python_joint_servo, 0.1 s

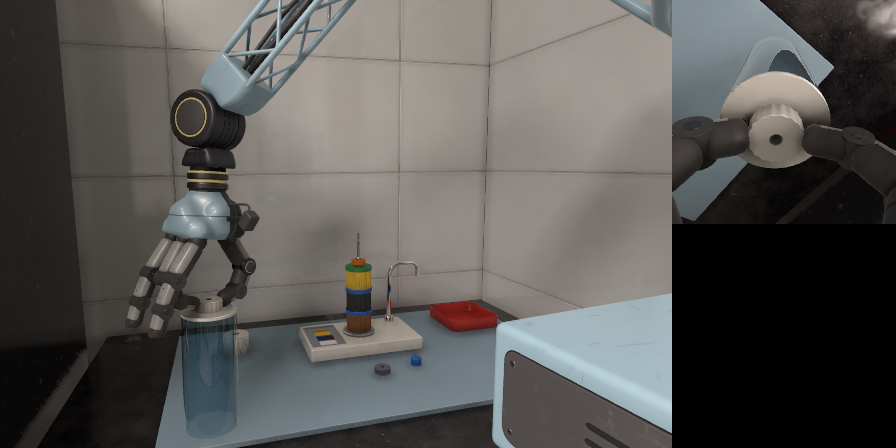R joints -9 42 30 98 -22 45 -73, 645 370 204, -4 7 -100, -51 86 8, 33, tips 0 -35 159, 30 95 177, 0 22 159, -30 95 177. Torso joints 605. Camera -33 414 415, 93 -35 -13, -36 -93 -1
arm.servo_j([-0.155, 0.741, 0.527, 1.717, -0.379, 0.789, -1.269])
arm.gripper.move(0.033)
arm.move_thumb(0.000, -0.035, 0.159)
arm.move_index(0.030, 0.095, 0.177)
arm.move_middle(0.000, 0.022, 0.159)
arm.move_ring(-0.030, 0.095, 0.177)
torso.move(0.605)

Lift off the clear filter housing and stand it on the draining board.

arm.servo_j([-0.154, 0.741, 0.528, 1.717, -0.378, 0.789, -1.271])
arm.gripper.move(0.018)
arm.move_thumb(0.000, -0.027, 0.156)
arm.move_middle(0.000, 0.009, 0.152)
